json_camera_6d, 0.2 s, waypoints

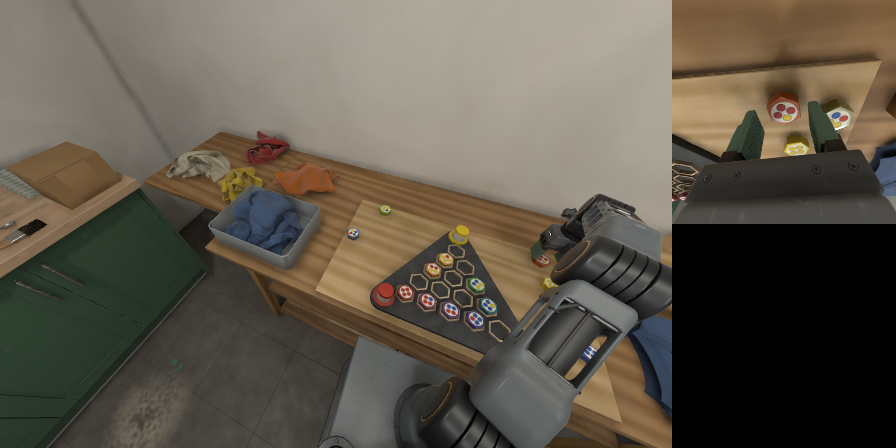R 647 95 684, 0 65 76, 95 24 -20, 56. Base. Camera 635, 0 -65 -76
{"arm": {"position": [0.647, 0.095, 0.684], "rotation": [0.315, -0.718, 0.620, 0.949, 0.239, -0.205], "gripper": 0.056}, "base": [0.000, 0.000, 0.000]}

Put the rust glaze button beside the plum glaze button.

{"arm": {"position": [0.647, 0.097, 0.686], "rotation": [0.315, -0.718, 0.620, 0.949, 0.239, -0.205], "gripper": 0.056}, "base": [0.000, 0.000, 0.000]}
